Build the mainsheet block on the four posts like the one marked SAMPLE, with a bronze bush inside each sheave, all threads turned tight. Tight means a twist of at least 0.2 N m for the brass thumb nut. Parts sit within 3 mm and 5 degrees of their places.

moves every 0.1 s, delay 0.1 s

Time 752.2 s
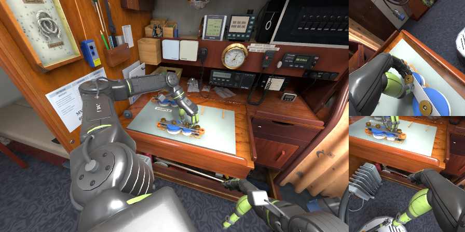C539 R540615291449586505529511595096t515488623i521606624m504606625r487607622l472604602e558626211 L518614377500600500424500565017t515469624i524437625m506437625r490458556l478458551e448555350 E559538

L502498498500551500500t500485495i499507498m500506497
L501498498500537500500t500489497i499505499m500504498
L501497498500505500500t499497499i500501500m500501500
L501497498500474500500t500501500i500499500m500498500
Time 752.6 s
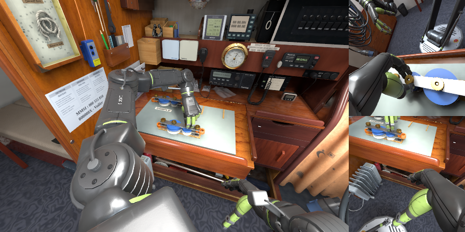C539 R540615291449586505529511595096t515488623i521606624m504606625r487607622l472604602e558626211 L518614377501600500476500597018t516469624i524436625m506437624r490457556l478458551e460552354 E559538

L500497498501453500500t499503500i500497500m500496500
L499497499501445501500t500504500i500495500m500494500
L498497498500443500500i500496500
L499498498500446499500i500499500e456518474
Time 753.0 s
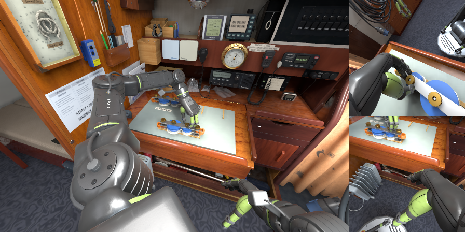C539 R540615291449586505529511595096t515488623i521606624m504606625r487607622l472604602e558626211 L518614377500600501420499560026t515474624i524433625m506433624r490457556l478458551e441557347 E559538

L499499499500450499500t500502500i500499500r500500503l500501501
L500499499500455499500m500499501r500501504l501502505
L500498499500459500500r500502507l500501504
L500498498500462500500r500501504l500501503
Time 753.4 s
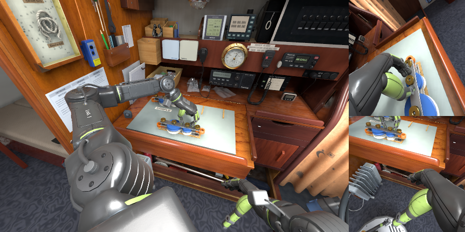C539 R540615292449586505529511595096t515488623i521606624m504606625r487607622l472604602e559626211 L518613377500600501400500493030t515476624i524431625m506430625r490458559l478460554e428561339 E559538

L500499498500464500500i500499500r500499503l500500502e491503492
L500500499500465500500r500500502
L501499500500465500500l501500502
L501499499500463500500r500500502
